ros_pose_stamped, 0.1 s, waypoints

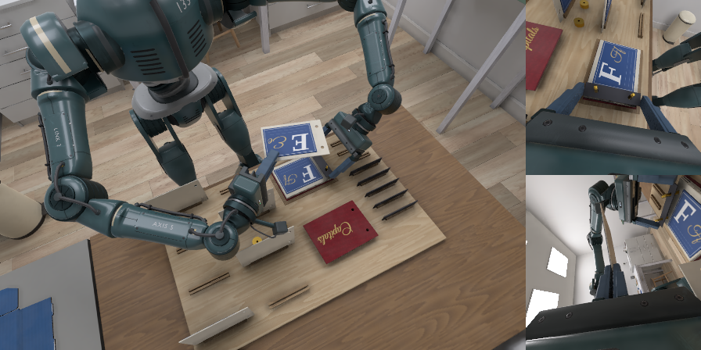R 464 40 188, -45 89 -1, 1 -1 -100, 3. L 474 195 46, -13 -69 -71, -98 19 -1, 99. Base. Camera 750 -141 700, -45 23 -86, 58 81 -8
right_pose: {position: {x: 0.4642, y: 0.0401, z: 0.1880}, orientation: {x: -0.692, y: -0.164, z: 0.162, w: 0.685}}
right_gripper: {position: 0.0030}
left_pose: {position: {x: 0.4741, y: 0.1955, z: 0.0460}, orientation: {x: 0.589, y: -0.714, z: 0.245, w: 0.290}}
left_gripper: {position: 0.0994}
base: {forward: 0.0000, left: 0.0000, turn_left: 0.000}

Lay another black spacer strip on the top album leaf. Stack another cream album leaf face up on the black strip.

right_pose: {position: {x: 0.4640, y: 0.0393, z: 0.1882}, orientation: {x: -0.691, y: -0.164, z: 0.163, w: 0.685}}
right_gripper: {position: 0.0000}
left_pose: {position: {x: 0.4741, y: 0.1955, z: 0.0400}, orientation: {x: 0.588, y: -0.717, z: 0.244, w: 0.286}}
left_gripper: {position: 0.0940}
base: {forward: -0.0004, left: 0.0003, turn_left: 0.000}
